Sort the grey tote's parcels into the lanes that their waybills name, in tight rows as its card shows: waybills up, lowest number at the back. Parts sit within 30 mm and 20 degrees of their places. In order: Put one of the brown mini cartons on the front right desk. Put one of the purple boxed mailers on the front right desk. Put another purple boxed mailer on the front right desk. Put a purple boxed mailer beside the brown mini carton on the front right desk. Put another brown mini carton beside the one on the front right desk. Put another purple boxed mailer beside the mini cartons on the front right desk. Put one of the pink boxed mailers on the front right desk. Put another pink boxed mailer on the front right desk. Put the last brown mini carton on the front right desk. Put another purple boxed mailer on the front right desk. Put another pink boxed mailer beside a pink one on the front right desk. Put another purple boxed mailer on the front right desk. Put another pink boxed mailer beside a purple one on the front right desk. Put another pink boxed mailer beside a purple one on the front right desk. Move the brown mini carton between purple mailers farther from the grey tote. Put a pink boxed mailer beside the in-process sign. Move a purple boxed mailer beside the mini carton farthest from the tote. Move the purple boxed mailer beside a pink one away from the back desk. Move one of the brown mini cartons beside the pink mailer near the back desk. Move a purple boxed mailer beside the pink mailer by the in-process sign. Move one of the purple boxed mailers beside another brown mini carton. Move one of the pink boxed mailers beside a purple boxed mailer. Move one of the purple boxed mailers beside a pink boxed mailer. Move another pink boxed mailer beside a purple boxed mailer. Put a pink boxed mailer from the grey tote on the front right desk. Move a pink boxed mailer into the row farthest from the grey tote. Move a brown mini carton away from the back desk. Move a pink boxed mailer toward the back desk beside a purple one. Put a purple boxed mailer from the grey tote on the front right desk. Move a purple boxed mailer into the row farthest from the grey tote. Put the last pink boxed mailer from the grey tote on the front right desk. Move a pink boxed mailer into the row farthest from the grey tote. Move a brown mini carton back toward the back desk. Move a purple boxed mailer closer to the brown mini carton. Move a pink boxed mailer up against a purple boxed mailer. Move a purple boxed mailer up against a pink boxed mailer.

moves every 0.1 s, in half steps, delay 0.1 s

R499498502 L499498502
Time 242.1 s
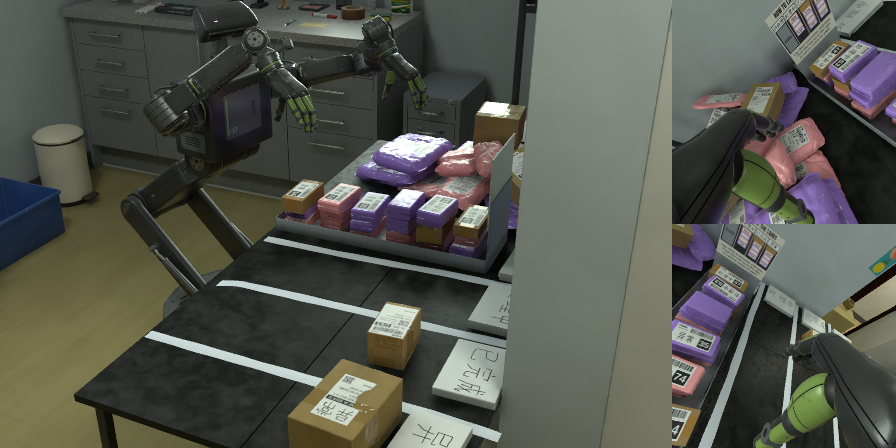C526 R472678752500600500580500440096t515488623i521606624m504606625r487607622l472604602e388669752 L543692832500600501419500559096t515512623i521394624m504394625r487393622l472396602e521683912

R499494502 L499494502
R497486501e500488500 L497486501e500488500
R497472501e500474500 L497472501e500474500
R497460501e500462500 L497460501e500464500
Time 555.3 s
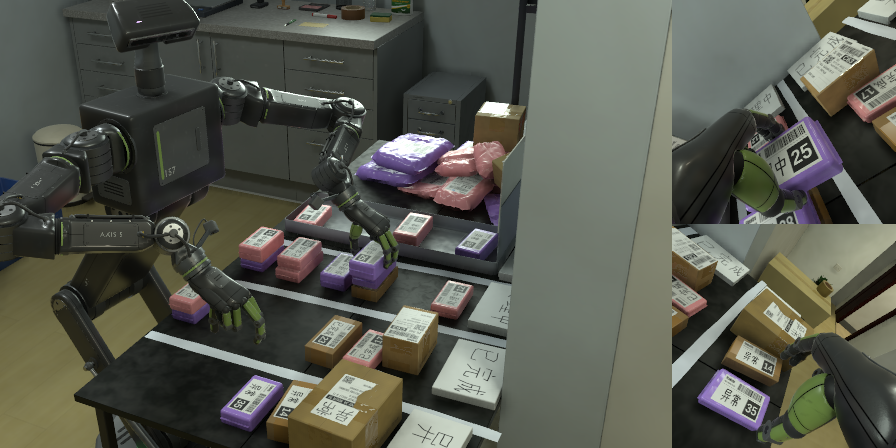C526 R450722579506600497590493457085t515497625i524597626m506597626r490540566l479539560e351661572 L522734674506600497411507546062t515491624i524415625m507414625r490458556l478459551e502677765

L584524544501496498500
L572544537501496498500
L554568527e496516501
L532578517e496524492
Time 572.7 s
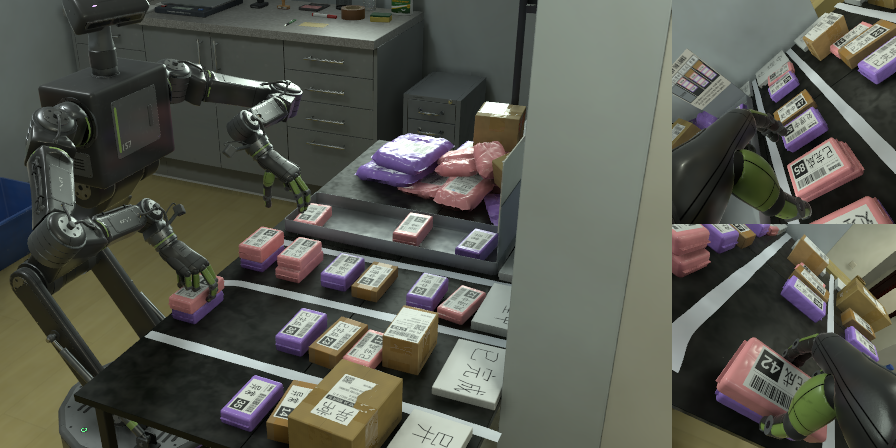C526 R414755671506600497589493456061t515506625i524582625m506582625r490540561l479539555e358689615 L464722721506600497410507543085t514503624i524404626m507403625r490460566l478461560e459680808

R520450490
R551458475t502534495r500501497l500500498e517464493
R580478458e523464495
R595498450e525476500
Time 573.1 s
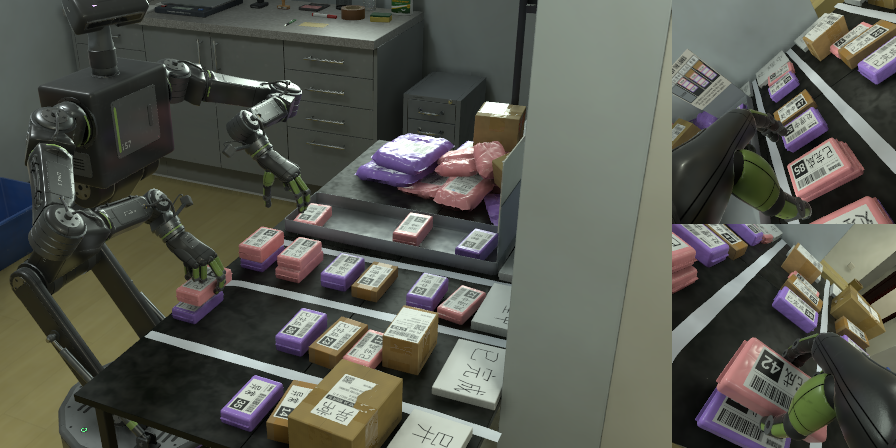C526 R425748666506600497589493456061t515506625i524582625m506582625r491541558l479540553e361682614 L463721721507600497410507543085t514503624i524404626m507403625r490460566l478461560e459680808

R595514450500498500500r499501498l500501498e530486506
R592526454e532498511
R587532456e535508516
R575532460t501534495r500502499l500501499e533508516
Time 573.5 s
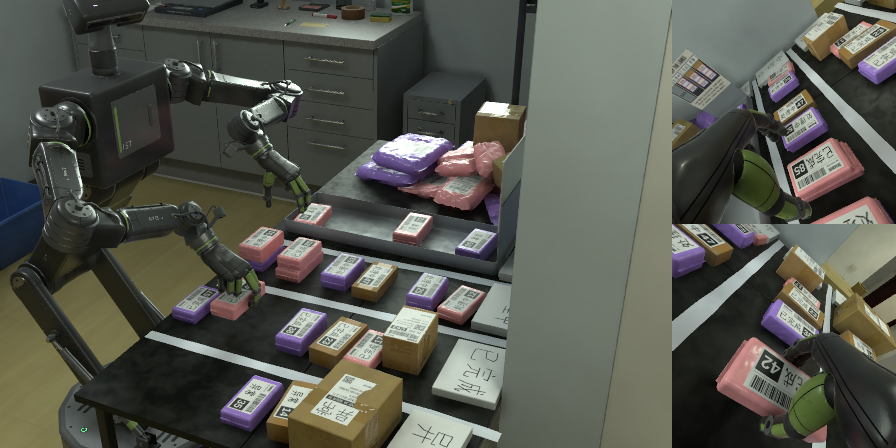C526 R445754656505600497590494456061t516506625i524582625m506582625r490542556l478541551e368681616 L464722721507600497410507543085t514503624i524404626m507403625r490460566l478461560e459680808

R560526468e529504514
R532514481e516504510
hold
R497500501
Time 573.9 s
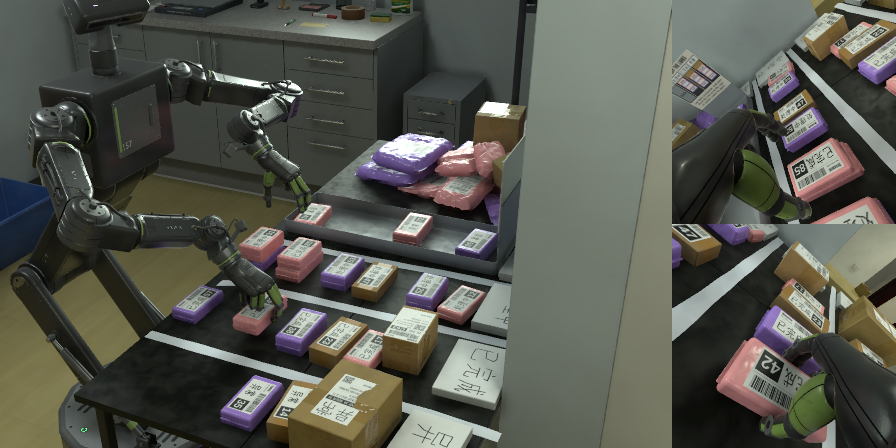C526 R454757651506600497590494457061t515506625i524582625m506582625r490543556l478541551e372682618 L464722721507600497410507543085t514503624i524404626m507403625r490460566l478461560e459680808

R497498501
R500500500
R508514496501498498500
R515528494
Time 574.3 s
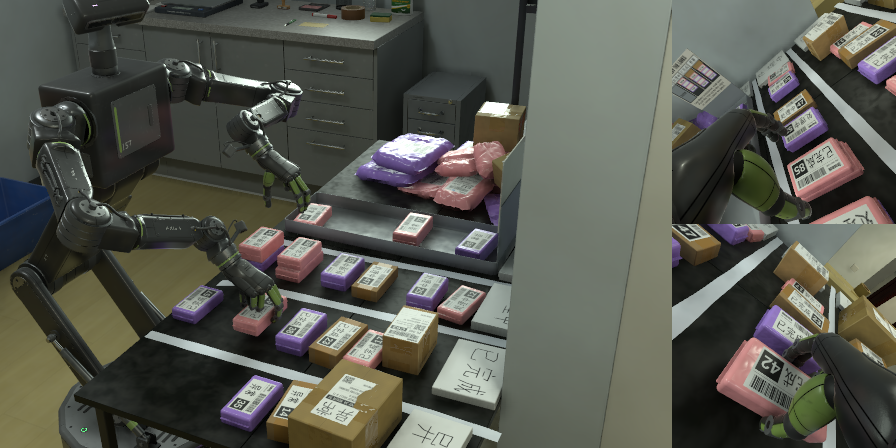C526 R455760651506600497590493457061t515506625i524582625m506582625r490543556l478541551e372683619 L464722721507600497410507543085t514503624i524404626m507403625r490460566l478461560e459680808

R525524490500498500500
R532510486
R531506485
R523510489
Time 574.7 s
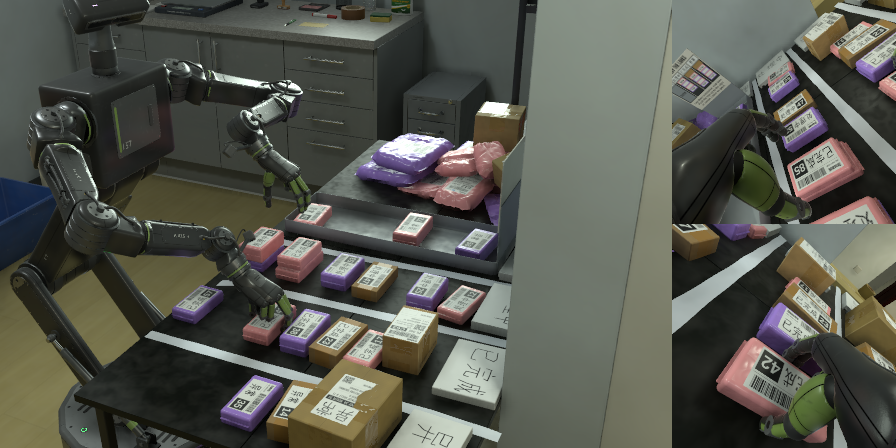C526 R461763648506600497590493458061t515506625i524582625m506582625r490543556l478541551e375685621 L464722721507600497410507543085t514503624i524404626m507403625r490460566l478461560e459680808

R511508493
hold
hold
hold
R498502499t500518499i499492499m500492498
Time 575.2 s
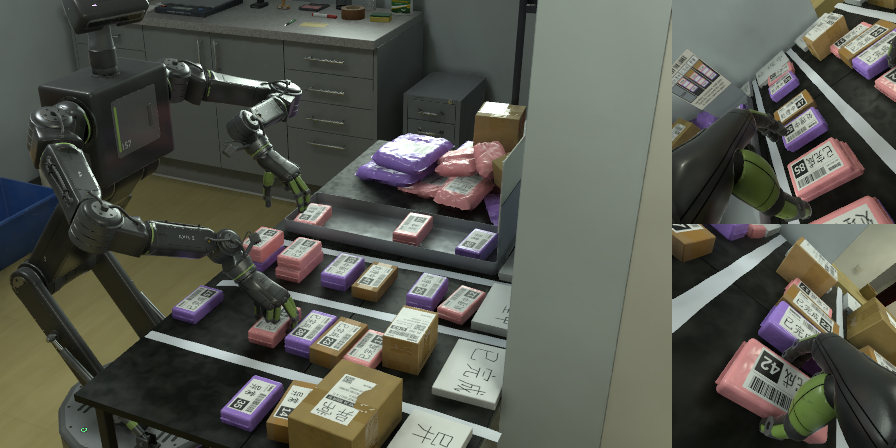C526 R462764647506600498590494458061t515505625i524581625m506581625r490543556l478541551e376685622 L463722721507600497410507543085t514503624i524404626m507403625r490460566l478461560e459680808

R498498499t500501500i500500501m500499500
Rt500498500i500502500m500502500
R496492501t500496500i500504500m500504500
R496472501t500491500i500515499m500515500r500499502l500499501e499480491
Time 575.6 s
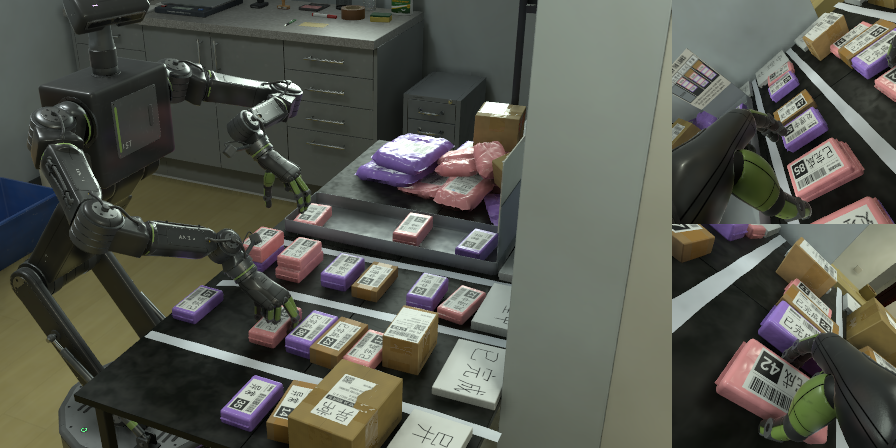C526 R462763647506600497590493458069t515501624i524584626m506584625r490543556l478541551e376685622 L464722721506600497410507543085t514503624i524404626m507403625r490460566l478461560e459680808

R495448502t500490500m500515500r500496504l501498505
R480434510t500497500i500509500m500510500r500499505l500499504
R459434520t500503500r500499503l500499503
R436456531r500501505l500499504
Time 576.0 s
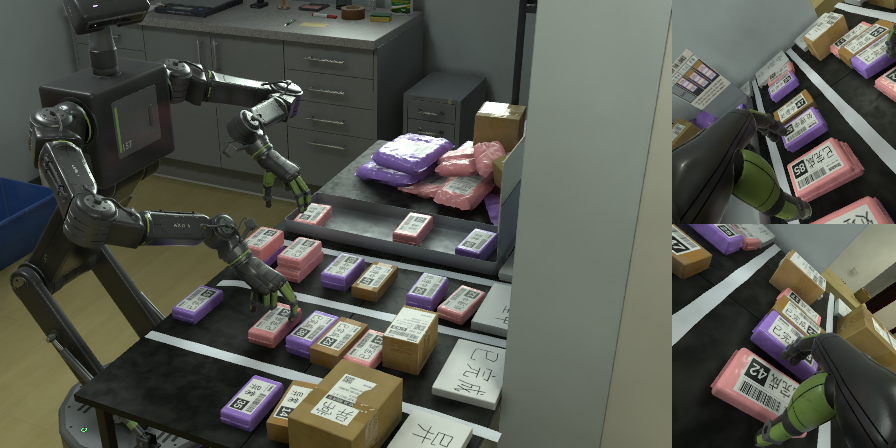C526 R457750650507600497590493458085t515497625i524597625m506597625r490541561l478540555e373679618 L464722721506600497410507543085t514503624i524404626m507403625r490460566l478461560e459680808

R419482540m500499500l501499504e464494481
R411496543l501500504e467502486
R410500545r500500502e468508489
R410502545e470514494
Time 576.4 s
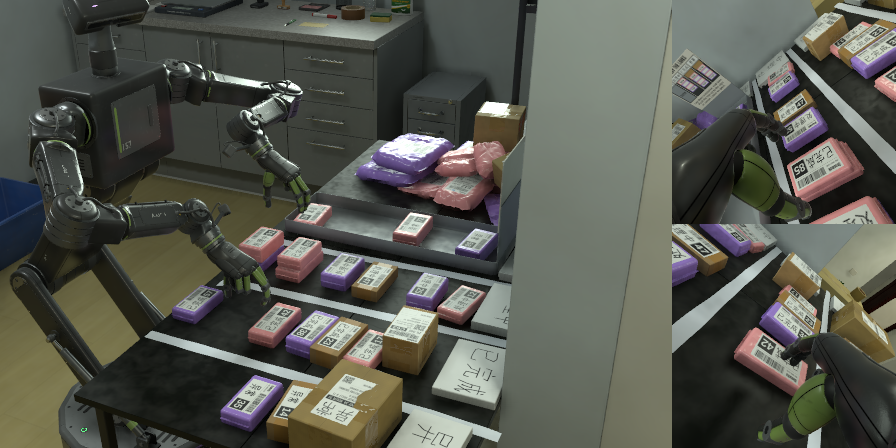C526 R438749659507600497590492458084t515498625i524596626m506596625r490541565l479539560e365679614 L463722721506600497410507543085t514503624i524404626m507403625r490460566l478461560e459680808

R410506545499502502500r500499501e472518495
R411510543r500499501e475524500
R416516541e478526501
R431520535e484528505
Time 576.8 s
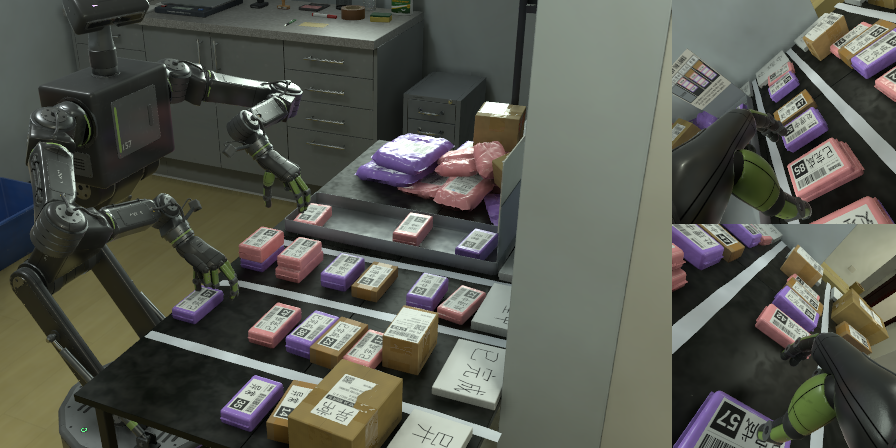C526 R420751668507600497590492457084t515498625i524596626m506596625r490540566l479539560e359684614 L463722721506600497410507543085t514503624i524404626m507403625r490460566l478461560e459680808

R447522526e489524507
R469514515
R489506507
hold
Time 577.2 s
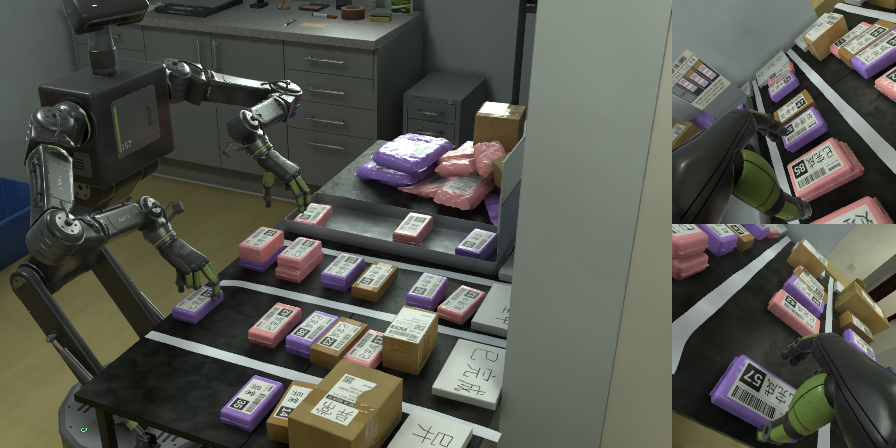C526 R414754671507600497590493457084t515497625i524596626m506596625r490540566l479539560e358687615 L464722721507600497410507543085t514503624i524404626m507403625r490460566l478461560e459680808

hold
R497518501
R497536503
R494542504500502500500
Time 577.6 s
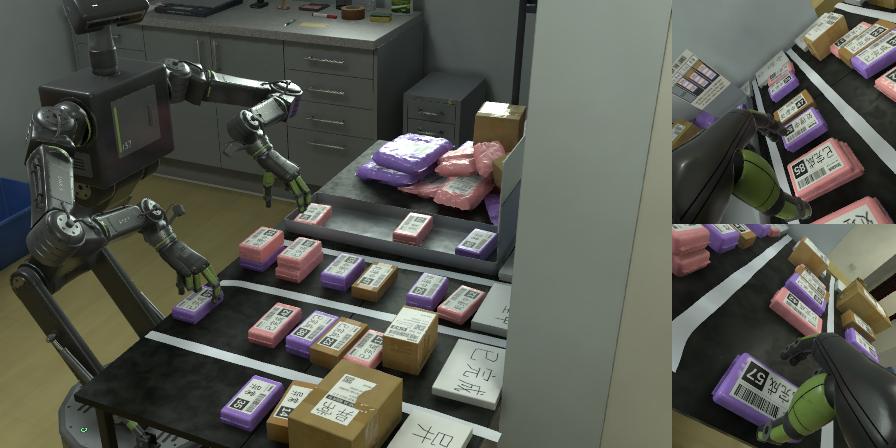C526 R414758671506600497590493457084t515497625i524596626m506596625r490540566l479539560e357689616 L464722721507600497410507543085t514503624i524404626m507403625r490460566l478461560e459680808

R497538503
R497522501
R497506501
hold
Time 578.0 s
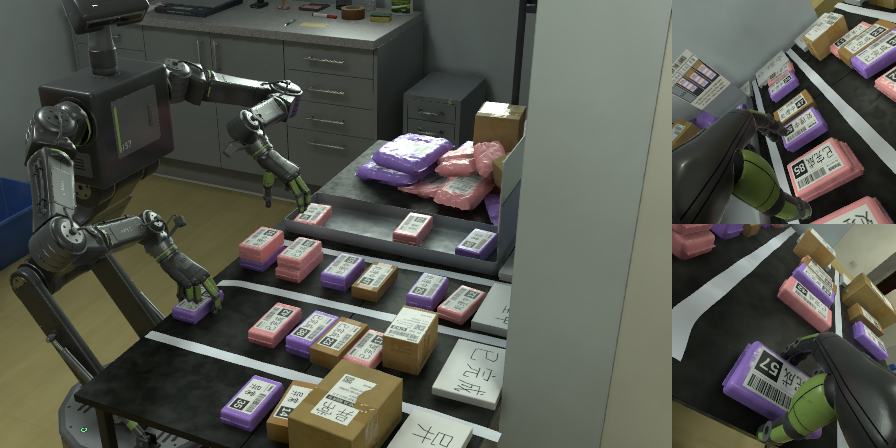C526 R414763671506600497590493456084t515497625i524596626m506596625r490540566l479539560e357692617 L464722721507600497410507543085t514503624i524404626m507403625r490460566l478461560e459680808

hold
Rt500504500i500496500m500495500
hold
Rt500505500i500496500m500495500
Rt500505500i500496500m500495500
Rt500506500i500496500m500495500
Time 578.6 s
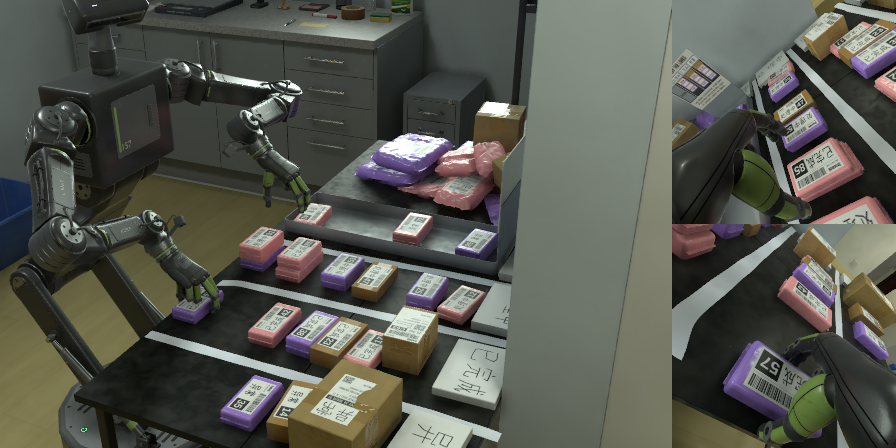C526 R413763671506600497590493456077t515499624i524591626m506590625r490540566l479539560e357692617 L463722721507600497410507543085t514503624i524404626m507403625r490460566l478461560e459680808

Rt500506500i500496500m500495500
Rt501507500i500496500m500495500
Rt501507500i500496500m500495500
Rt500507500i500496500m500495500
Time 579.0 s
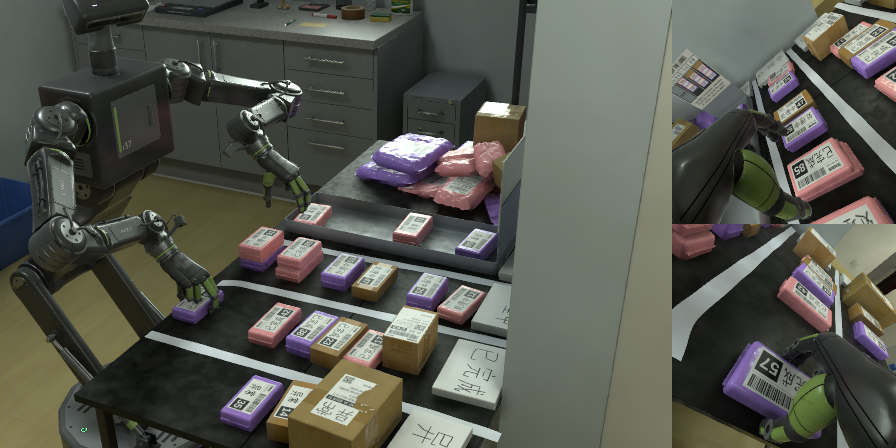C526 R414763671506600497590493456065t515504624i523586626m506584625r490540566l479539560e357692617 L464722721506600497410507543085t514503624i524404626m507403625r490460566l478461560e459680808

Rt500502501i500496500m500501500
Ri500496500
Rt500508501i500498500m500497500
Rt501522498i499492499m500490498r500500498l500500498
Rt502534495i499486499m500484497r500500497
Rt503537493i499484498m500483496l501500497
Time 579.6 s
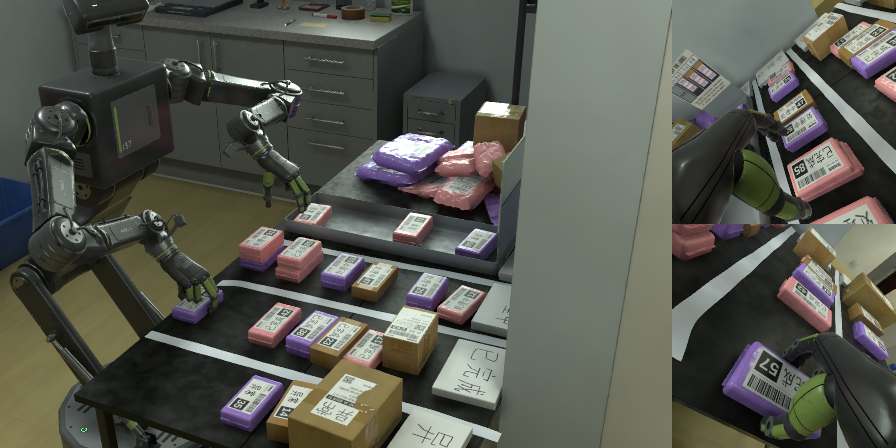C526 R414763671506600497590493456062t515507624i523584625m506584625r490540564l479539558e357692617 L463722721507600497410507543085t514503624i524404626m507403625r490460566l478461560e459680808

Ri499483498r500500497
R505490498m499482496r500500497l501501497
R513474492e509480493
R531466483r500500497l500500498
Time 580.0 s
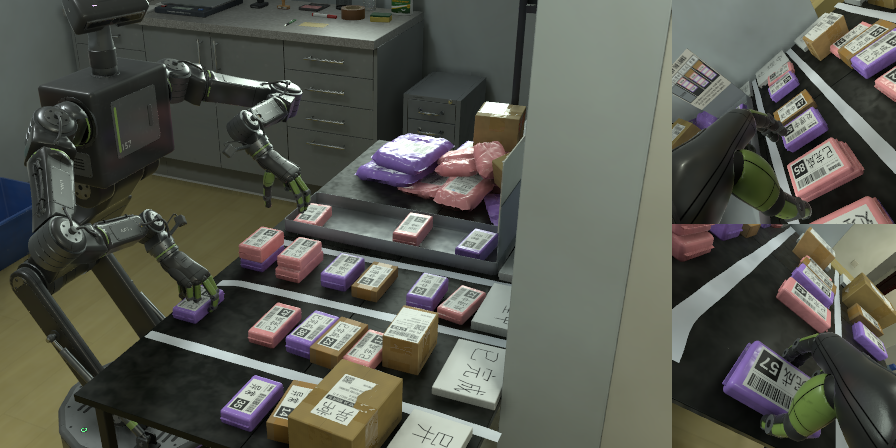C526 R415761670506600497590493456061t515508624i524584625m506584625r490540561l479540555e358690616 L464722721506600497410507543085t514503624i524404626m507403625r490460566l478461560e459680808

R554474472l500500498
R571486465r500501497l500500498
R576492463e526476498
R569496465501498498500t502535493l500501498
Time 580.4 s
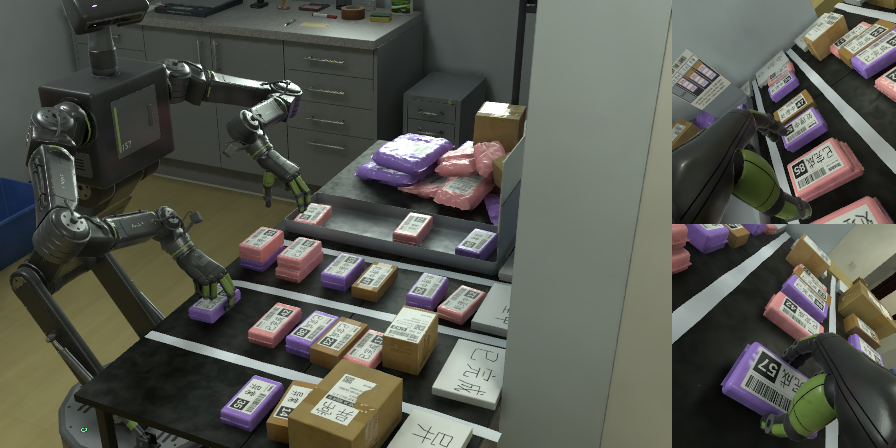C526 R431758662506600497590493456061t515508624i524584625m506584625r491541558l479540553e362685615 L464722721507600497410507543085t514503624i524404626m507403625r490460566l478461560e459680808

R557498471r499501498
R537498479
R516496491
Rm500482496r500502499l500501499
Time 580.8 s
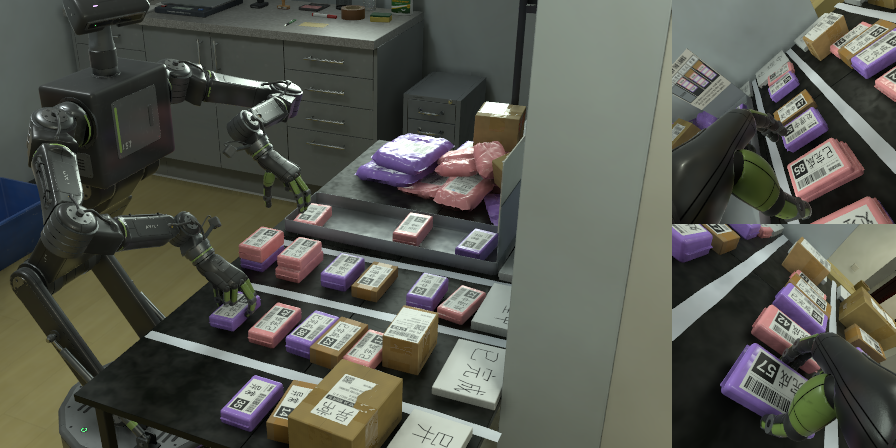C526 R438758659507600497590493457061t515508624i524584625m506584625r490542556l478541551e365684616 L464722721507600497410507543085t514503624i524404626m507403625r490460566l478461560e459680808

hold
hold
R499504502500500506500
R506508500502500513500
R519506494501500511500t501535493
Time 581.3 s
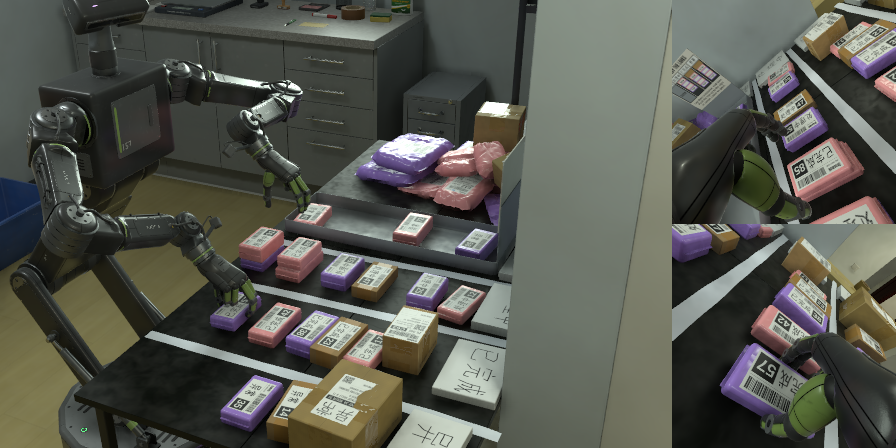C526 R438759659503600497590496457061t515508624i524584625m506584625r490543556l478542551e367684617 L463722721507600497410507543085t514503624i524404626m507403625r490460566l478461560e459680808

R530502487
R532500486e519494507
R531500483e519492507
R525504488
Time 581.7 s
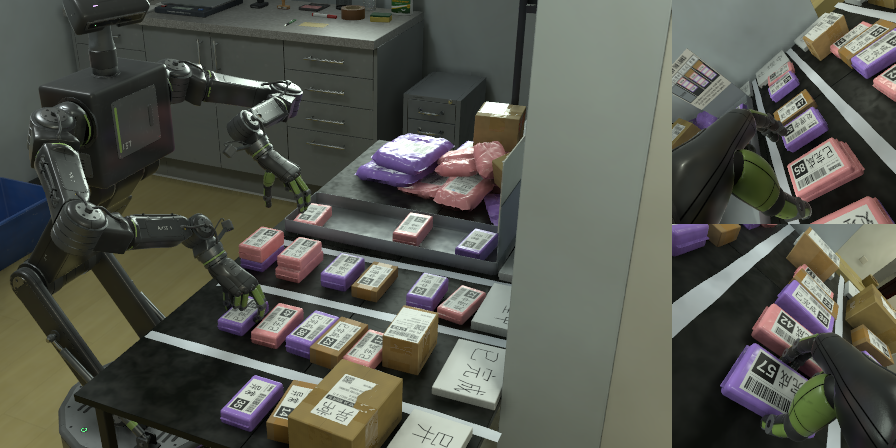C526 R444760656500600497590499457061t515508624i524584625m506584625r490543556l478542551e371683618 L464722721507600497410507543085t514503624i524404626m507403625r490460566l478461560e459680808

R518510489
R510506495
R501504498
hold
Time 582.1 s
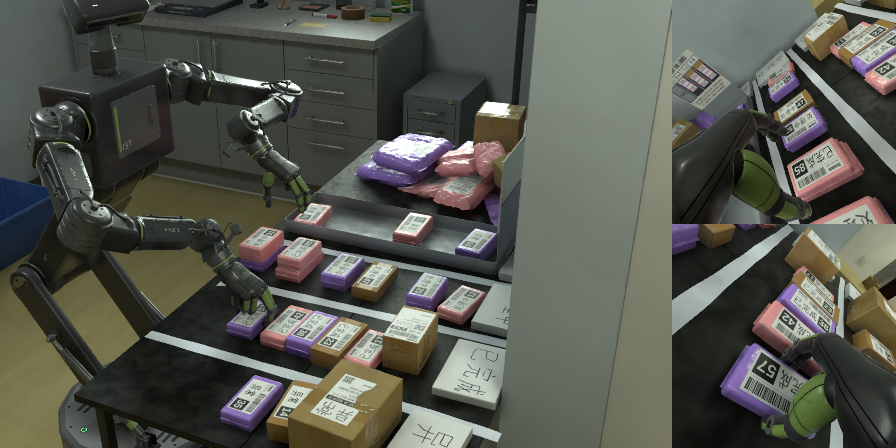C526 R448762654500600497590498457061t515507624i524583625m506583625r490543556l478542551e372683619 L463721721507600497410507543085t514503624i524404626m507403625r490460566l478461560e459680808

hold
R498500499t501518499i499492500m500491499 L511496523
R498498499t500501500i500500501m500500501 L523494550
R497496501t500498500i500502500m500502500 L534492573
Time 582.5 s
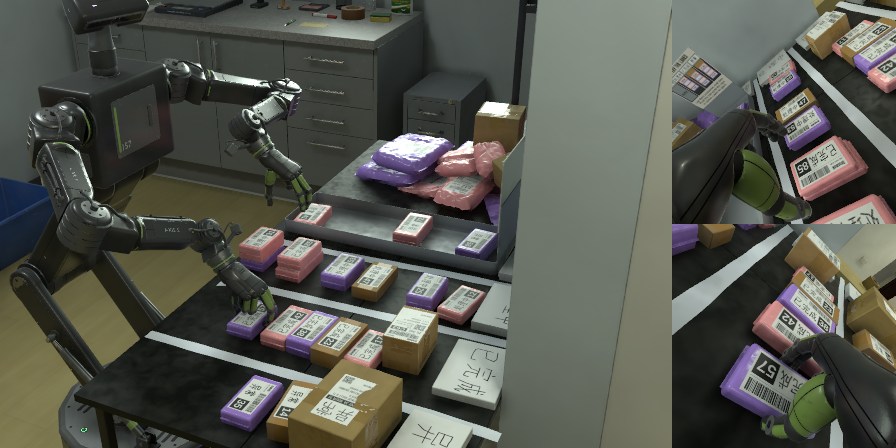C526 R448761654500600497590499457063t515506624i524584626m506584625r490543556l478542551e372683619 L466721726507600497410507543085t515503624i524404626m507403625r490460566l478461560e457678814

R497492501t500496500i500504500m500504500 L540490586
R497472501t500491499i500510499m500510499r500499502l500499501 L542490593
R500446506t500489500i500512500m500515500r500496504l501498505 L539492594
R509436530t500494500i500508500m500510500r500499505l500499504e521470501 L542494593
